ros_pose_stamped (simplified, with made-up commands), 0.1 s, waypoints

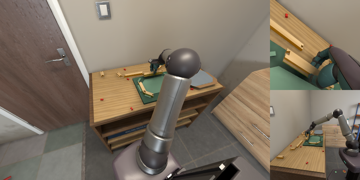R 543 -368 79, 0 1 -100, 98 -21 0, 19, tips 15 29 124, 23 63 125, 7 63 126, -10 42 56, -22 42 51. Base. Camera 11 112 603, 59 -34 -73, -49 -87 0
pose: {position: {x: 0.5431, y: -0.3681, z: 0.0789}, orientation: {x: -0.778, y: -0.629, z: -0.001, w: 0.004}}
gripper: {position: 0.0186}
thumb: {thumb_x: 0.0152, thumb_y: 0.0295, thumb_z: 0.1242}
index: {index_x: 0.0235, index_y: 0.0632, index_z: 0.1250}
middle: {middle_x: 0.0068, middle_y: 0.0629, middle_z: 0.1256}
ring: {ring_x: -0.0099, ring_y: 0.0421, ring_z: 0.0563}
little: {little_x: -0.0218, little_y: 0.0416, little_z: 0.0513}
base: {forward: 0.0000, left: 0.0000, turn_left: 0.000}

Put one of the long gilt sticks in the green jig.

pose: {position: {x: 0.5429, y: -0.3683, z: 0.0771}, orientation: {x: -0.779, y: -0.627, z: -0.001, w: 0.002}}
gripper: {position: 0.0048}
thumb: {thumb_x: 0.0169, thumb_y: 0.0509, thumb_z: 0.1165}
index: {index_x: 0.0227, index_y: 0.0538, index_z: 0.1222}
middle: {middle_x: 0.0055, middle_y: 0.0517, middle_z: 0.1207}
ring: {ring_x: -0.0104, ring_y: 0.0417, ring_z: 0.0567}
little: {little_x: -0.0212, little_y: 0.0407, little_z: 0.0520}
base: {forward: -0.0007, left: -0.0001, turn_left: 0.000}
